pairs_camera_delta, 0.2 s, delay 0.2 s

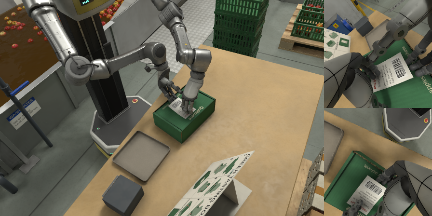R 63 -55 1196, 65 76 -5, -28 30 91, 91, tips 10 -5 134, 24 101 138, 7 104 135, -11 107 132. L 137 -23 1197, 19 54 82, 50 -77 39, 69, tips 12 -8 134, 25 -94 135, 7 -93 135, -11 -94 132. Base. Camera 1812, -10 -66 -75

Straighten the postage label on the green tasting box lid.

R: position x=-59 y=-33 z=+25 rotation rx=-0.2 ry=-0.7 rz=+0.7 grip=+12 thumb thumb_x=+0 thumb_y=+0 thumb_z=+0 index index_x=+2 index_y=+28 index_z=-12 middle middle_x=+0 middle_y=+35 middle_z=-9 ring ring_x=-1 ring_y=+15 ring_z=-4 | L: position x=+0 y=+3 z=+3 rotation rx=+0.6 ry=-0.1 rz=+0.0 grip=+4 thumb thumb_x=+0 thumb_y=+0 thumb_z=+0 index index_x=+0 index_y=+0 index_z=+0 middle middle_x=+0 middle_y=-8 middle_z=+2 ring ring_x=+0 ring_y=+0 ring_z=+0 | base forward=+0 left=+0 turn_left=+0.0
